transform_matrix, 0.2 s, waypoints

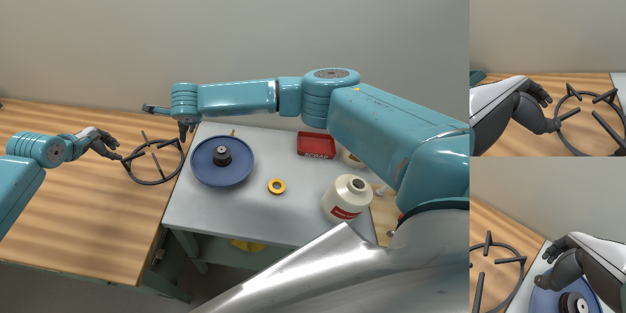R 590 -121 125, 9 26 -96, 78 -62 -10, 36, tips 15 21 124, 23 72 126, 6 73 125. L 633 88 114, 2 -42 -91, -100 -4 0, 37, tips 15 -21 124, 21 -72 125, 4 -73 125. Base. Head -28 52. Camera 107 -35 607, 54 -29 -79, -47 -88 0
right matrix: 0.624 0.776 0.094 0.590 0.735 -0.624 0.265 -0.121 0.264 -0.096 -0.960 0.125; gripper: 0.036; thumb: 0.015 0.021 0.124; index: 0.023 0.072 0.126; middle: 0.006 0.073 0.125
left matrix: 0.040 -0.999 0.019 0.633 -0.905 -0.044 -0.423 0.088 0.423 -0.001 -0.906 0.114; gripper: 0.037; thumb: 0.015 -0.021 0.124; index: 0.021 -0.072 0.125; middle: 0.004 -0.073 0.125
base: 0.000 0.000 0.000
head: -0.487 0.908

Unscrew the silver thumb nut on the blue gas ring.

right matrix: 0.848 0.522 0.096 0.566 0.500 -0.846 0.185 -0.142 0.178 -0.109 -0.978 0.131
left matrix: 0.039 -0.999 0.019 0.633 -0.905 -0.044 -0.423 0.087 0.424 -0.001 -0.906 0.113; gripper: 0.036; thumb: 0.015 -0.020 0.124
